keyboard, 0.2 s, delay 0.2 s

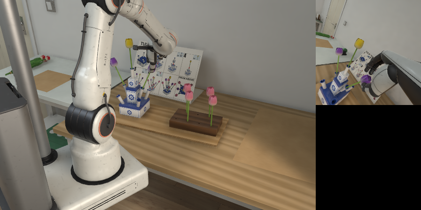R -43 557 1405, -15 91 38, -3 -39 92, 41, tips 21 35 176, 34 98 178, 9 98 178, -14 57 94, -30 56 84. Base. Camera 850, -1 49 87, 100 2 0

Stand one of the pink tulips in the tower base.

> d21 r13 s14 k1 e2 z11 thumb 0 -2 0 index 0 2 0 middle 0 2 -1
